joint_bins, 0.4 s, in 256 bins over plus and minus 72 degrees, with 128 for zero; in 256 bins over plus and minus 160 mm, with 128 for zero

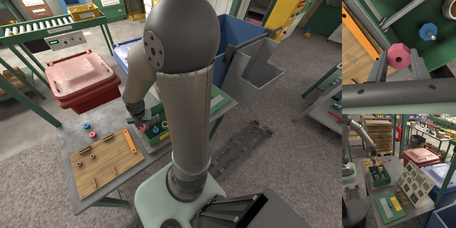R joints 14 9 19 138 -5 33 39, 361 27 137, 0 0 -100, -49 -87 0, 35. Torso joints 528. Base. Camera -8 107 722, 48 -34 -80, -58 -82 0

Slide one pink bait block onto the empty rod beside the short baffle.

149 129 118 125 132 129 88 73 128 128 128 128
